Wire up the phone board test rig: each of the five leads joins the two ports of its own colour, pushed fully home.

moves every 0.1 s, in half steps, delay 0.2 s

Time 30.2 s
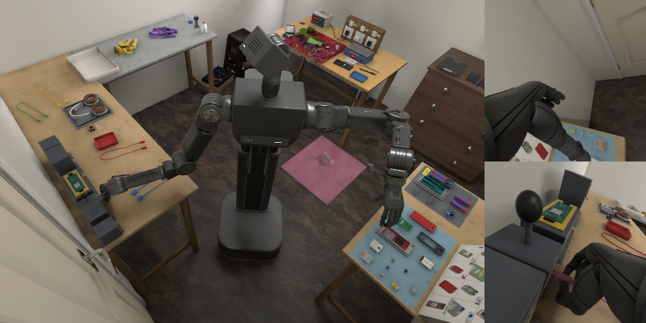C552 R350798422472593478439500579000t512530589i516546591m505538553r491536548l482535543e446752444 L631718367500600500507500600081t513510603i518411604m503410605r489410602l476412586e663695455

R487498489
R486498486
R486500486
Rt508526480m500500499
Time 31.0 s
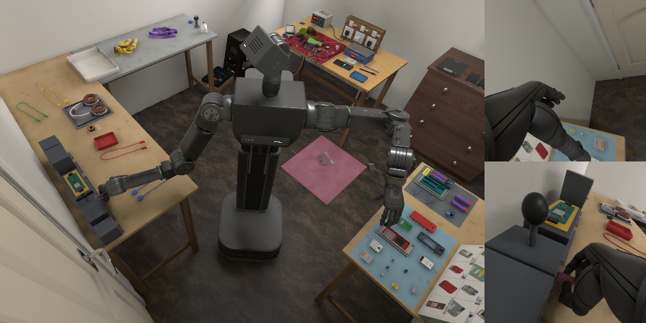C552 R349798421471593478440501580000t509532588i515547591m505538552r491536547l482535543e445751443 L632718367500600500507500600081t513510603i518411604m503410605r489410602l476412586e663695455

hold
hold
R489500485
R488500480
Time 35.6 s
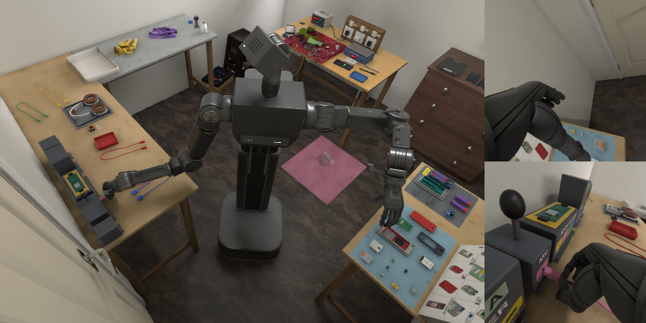C552 R353797425467589470434500575000t514532590i516545592m506537560r492534553l482533548e452756451 L631718367500600500507500600081t513510603i518411604m503410605r489410602l476412586e663695455

R482500480t502507496i501492495m500500499r500501499
hold
Rt502509496i501490495m500500499r500500499l500500499
hold
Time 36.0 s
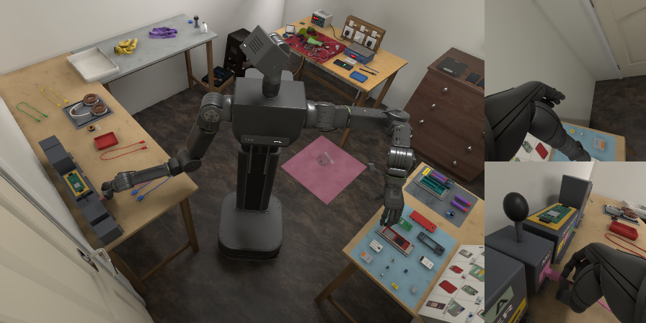C552 R352797424466589470434500575000t514532590i517545592m506537559r492535552l482533547e451755450 L632718367500600500507500600081t513510603i518411604m503410605r489410602l476412586e663695455

Rt503510495i502489494m500500499r500500499
hold
R488502487t503510495
R494502493t502506497i501493496m500500501
R498502499t502497500i500503499m500500502r500500502l500500501
R503502503t502491501i499510500r500499503l500499502
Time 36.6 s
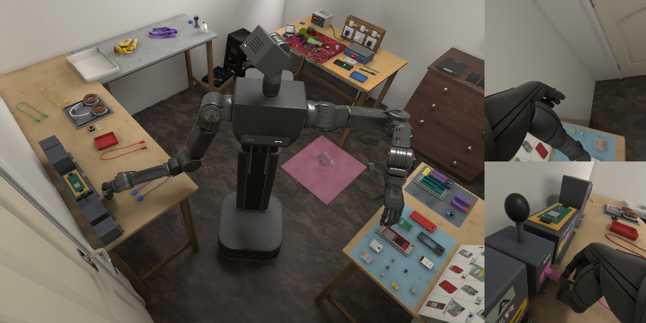C552 R352797424466589470434500575000t513533590i516545592m506537557r492534551l482533547e451755450 L632718367500600500507500600081t513510603i518411604m503410605r489410602l476412586e663695455

R504500506t501489502i498511500m500500502
R505500509t500493501i499509501r500500502
R505498509i500503500m500500503l501500501
Rr500500501
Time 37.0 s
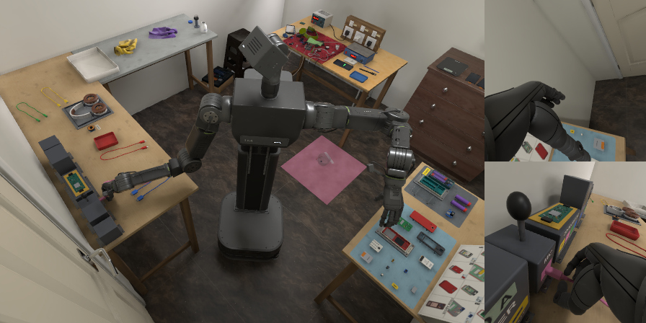C552 R353797424466589470433500575011t514523591i514556591m506537560r492534554l482532548e453756451 L631718366500600500506500600081t513510603i518411604m503410605r489410602l476412586e662695456

R504496506i500499500l500500501
R509484514
R519468529500498500500
R531458557497488501500
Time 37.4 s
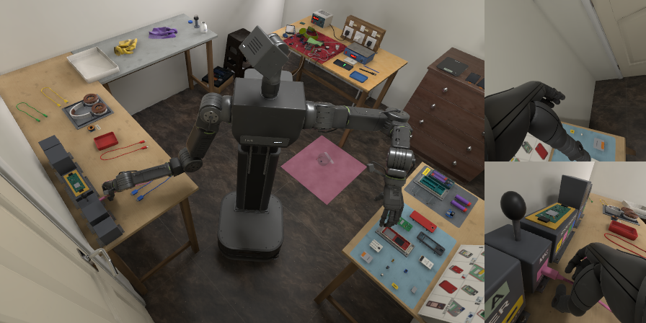C552 R354796425466589470433500575011t514523591i514556591m506537562r492534555l482532550e454756452 L631718366500600500507500600081t513510603i518411604m503410605r489410602l476412586e663695455

R540456589497478503500e549512599
R547468615496466505500e557504634
R548480629494458504500e559488655
R542500627494456504500e553470654
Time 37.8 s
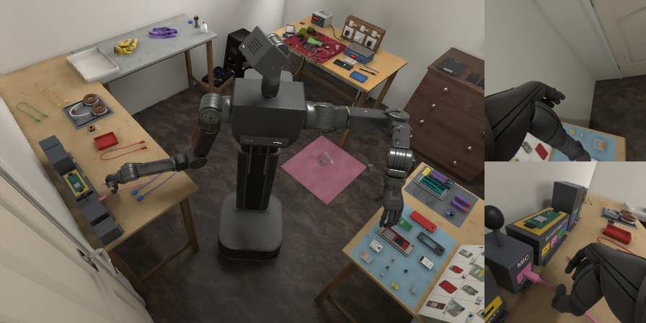C552 R359790436468589466427500569011t514523591i514556591m506537562r492534555l482532550e462758467 L631718366500600500507500600081t513510603i518411604m503410605r489410602l476412586e663695456

R537514614494458504500
R524530587495468502500
R516538558496478500500
R508530529
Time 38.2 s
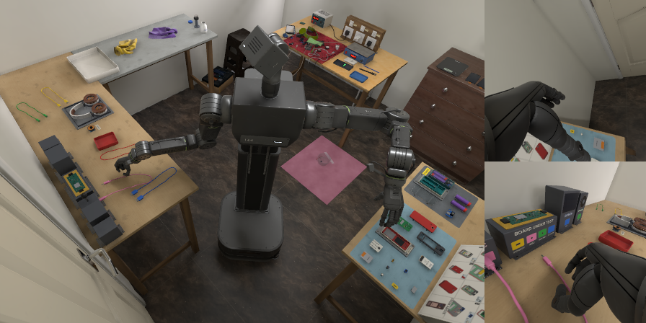C552 R368791458477586455411500545011t514523591i514556591m506537562r492534555l482532550e470752492 L631718367500600500507500600081t513510603i518411604m503410605r489410602l476412586e663695455

hold
R499506502500498500500
hold
hold
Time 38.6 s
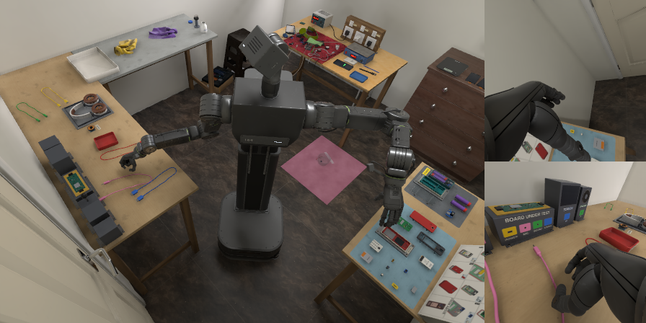C552 R369795462479586453409500541011t514523591i514556591m506537562r492534555l482532550e471750496 L631718367500600500507500600081t513510603i518411604m503410605r489410602l476412586e663695456

R494484498500508500500t500498500i500502500
R488470497500518500500
R475470488500534500500
R461480480500546500500
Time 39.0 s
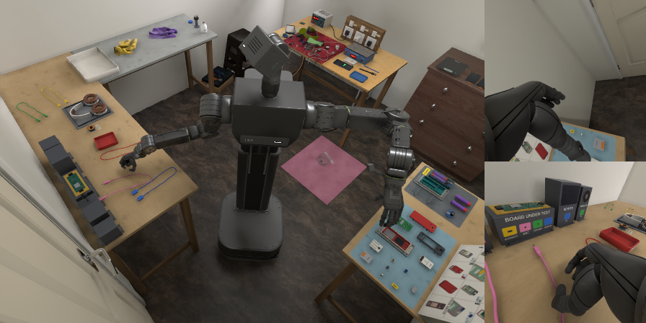C552 R368793462478586453410500543013t514522591i514557591m506537562r492534555l482532550e471751494 L631718367500600500507500600081t513510603i518411604m503410605r489410602l476412586e663695456

R452494470500554500500
R446502468500558500500
R448510469502554501500
R455516472502548501500
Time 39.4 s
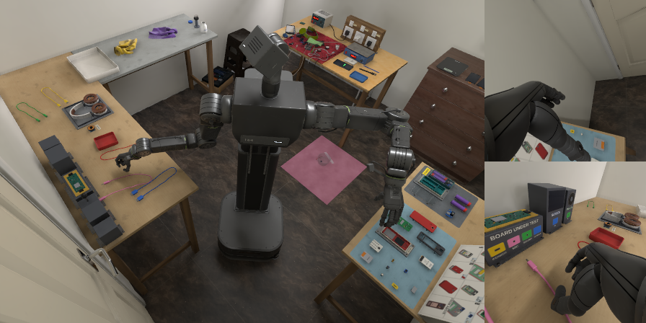C552 R360790458465586462428501569014t514521591i514558591m506537562r492534555l482532550e466757476 L631718367500600500507500600081t513510603i518411604m503410605r489410602l476412586e663695456

R466522478502538501500
R476524484500528500500
R488518491500516500500
hold
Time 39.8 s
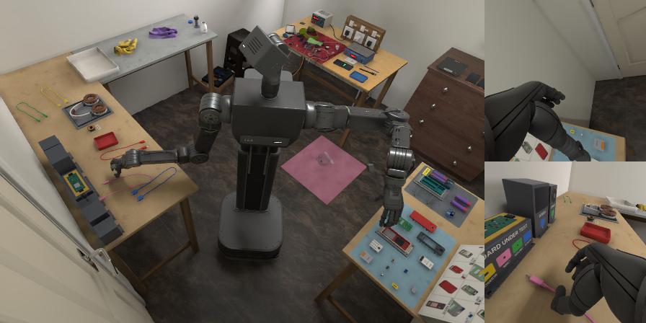C552 R353793454457586472446500584014t514521591i514558591m506537562r492534555l482532550e459758461 L631718366500600500507500600081t513510603i518411604m503410605r489410602l476412586e663695456

hold
hold
R485506494
R473514487
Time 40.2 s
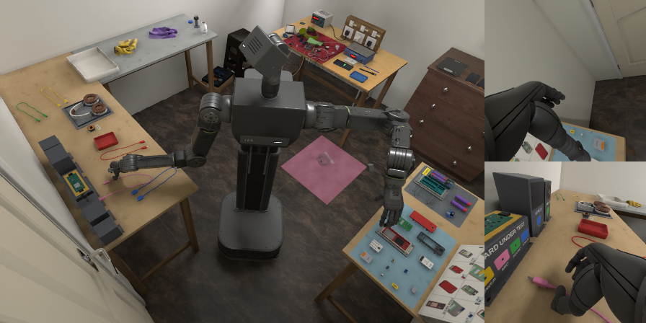C552 R352795453456586474450500586014t514521591i514558591m506537562r492534555l482532550e458758459 L631718367500600500507500600081t513510603i518411604m503410605r489410602l476412586e663695456

R464524482
R464532482500498500500
R472536484
R482536491
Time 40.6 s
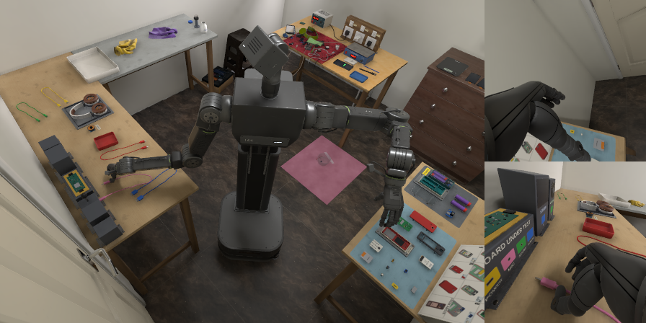C552 R347799450456586474449500586014t514521591i514558591m506537562r492534555l482532550e452756456 L631718366500600500507500600081t513510603i518411604m503410605r489410602l476412586e663695456

R493530495
R498524499
R499514502
hold
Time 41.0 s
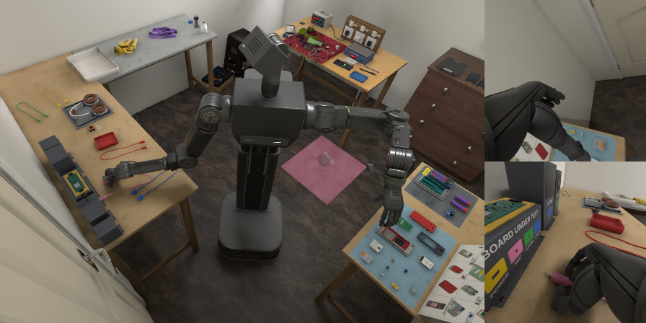C552 R344804449456586474449500586014t514521591i514558591m506537562r492534555l482532550e449754455 L631718366500600500507500600081t513510603i518411604m503410605r489410602l476412586e663695456

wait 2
Rt500503500i500498500
Rt500505500i500496500
hold
Ri500496501
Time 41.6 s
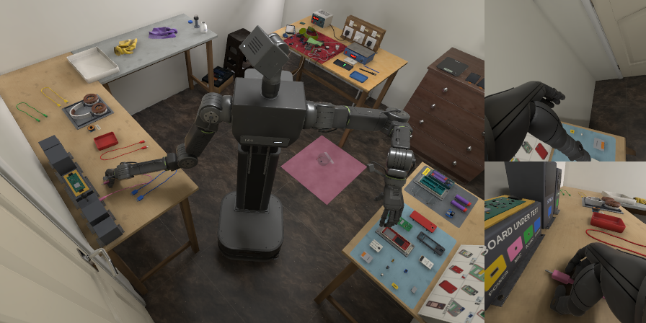C552 R344805449456586473449500586013t515522590i515557591m506537562r492534555l482532550e449754455 L631718367500600500507500600081t513510603i518411604m503410605r489410602l476412586e663695456

Ri500496501
Rt499502500i500496500
R500504500t499502500i500495500
Rt499503500
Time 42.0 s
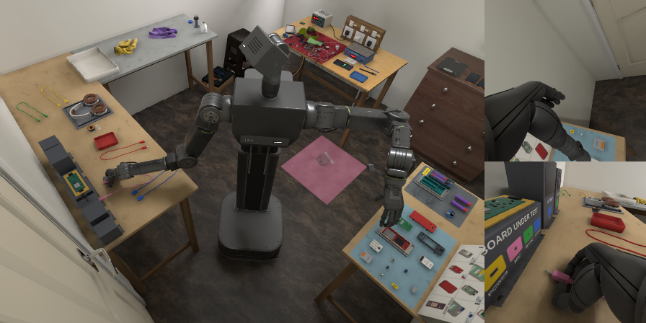C552 R344805449456586474449500586006t515526590i515552591m506537562r492534555l482532550e449754455 L631718367500600500507500600081t513510603i518411604m503410605r489410602l476412586e663695456

Ri500497500
Rt500499500i500500501
Rt501510495i502489494m500500499r500500499l500501499
Rt503521487i505480485m500500497r500500498l501501498
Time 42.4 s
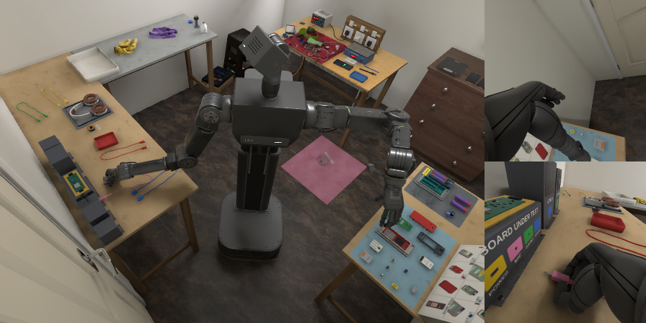C552 R344805449456586474449500586003t515528590i515549592m506537562r492534555l482532550e449754455 L631718366500600500507500600081t513510603i518411604m503410605r489410602l476412586e663695456

Rt504526481i506476479r500500497
Rt503524483i505478482m500500497l501500498
Rt503523485i505479484m500500497r500500498l500500498
Rt503521487i505480486r500500498l500500498
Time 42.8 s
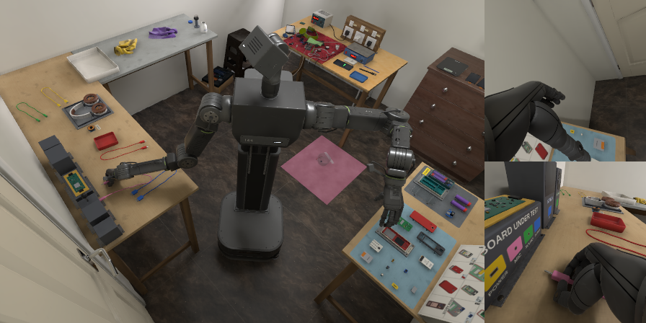C552 R344805449456586474449500586001t515529590i516547591m506537559r492534552l483533547e449754455 L631718367500600500507500600081t513510603i518411604m503410605r489410602l476412586e663695456

Rt502518489i504482488m500500497r500500498l500500498
Rt501514491i503485490r500500498
Rt501512493i503488492m500500498r500500498l500501498
Rt501509495i502490494m500500498r500501498
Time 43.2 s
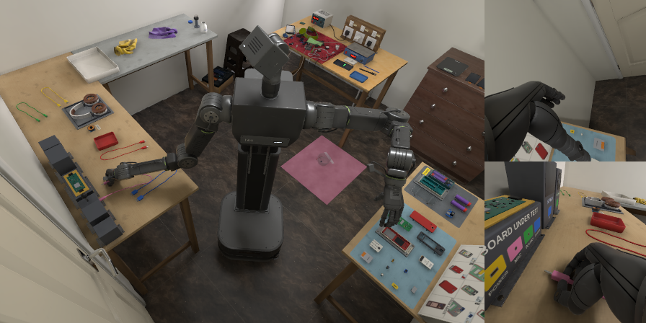C552 R344805449456586474449500586000t515529590i515547592m506537556r492533550l482533545e449754455 L631718367500600500507500600081t513510603i518411604m503410605r489410602l476412586e663695456

Rt501508496i502491495m500500498e499500508
R500494500l500501499
R500484500t501510495i502490494m500501499r499501499
R499468502i500490494
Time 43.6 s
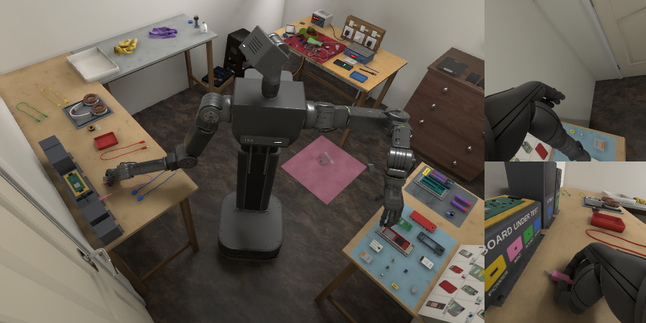C552 R344805449456586474449500586001t515528590i517547591m506537554r492534548l482534543e449754456 L631718367500600500507500600081t513510603i518411604m503410605r489410602l476412586e663695455

R501458503t500506497i501494497
R501450503t500505498i500495498r500501499
R500452500i497495497
R499466502
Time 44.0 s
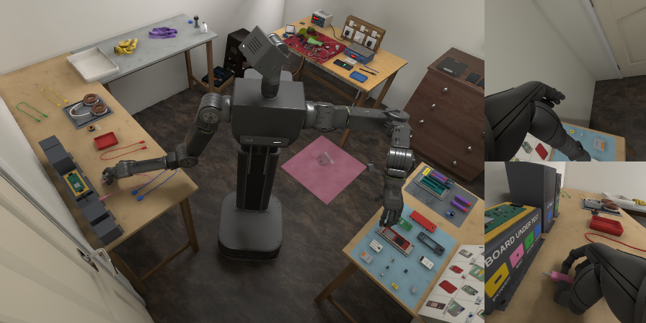C552 R345798449456586473449500586002t515528590i517547592m506538553r491535547l482535543e450755456 L631718366500600500507500600081t513510603i518411604m503410605r489410602l476412586e663695455

Rt501505498
R499496502
hold
hold
